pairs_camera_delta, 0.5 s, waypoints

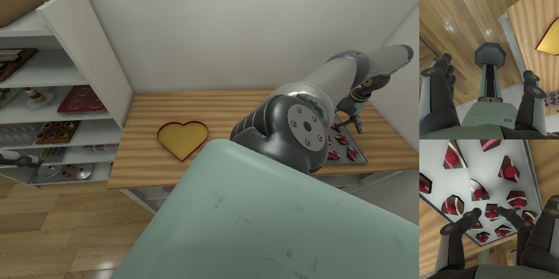R 600 -81 767, 1 59 81, 90 35 -27, 27, tips 0 -24 145, 23 101 130, 0 21 147, -23 101 130. L -335 88 228, 0 58 81, 50 -71 50, 126, tips 0 76 145, 23 -74 147, 0 -74 147, -23 -74 147. Base. Head -60 54. Camera 1462, 0 -58 -81

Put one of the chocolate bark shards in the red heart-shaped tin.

R: position x=-1 y=+0 z=+0 rotation rx=+0.0 ry=-0.1 rz=+0.0 grip=-1 thumb thumb_x=+0 thumb_y=+0 thumb_z=-1 index index_x=+0 index_y=+2 index_z=-1 middle middle_x=+0 middle_y=+0 middle_z=+0 ring ring_x=+0 ring_y=+2 ring_z=-1 | L: position x=+1 y=-1 z=+0 rotation rx=+0.0 ry=+0.0 rz=+0.1 | base forward=+67 left=+84 turn_left=+0.1 | head pan=+0.1 tilt=+0.0
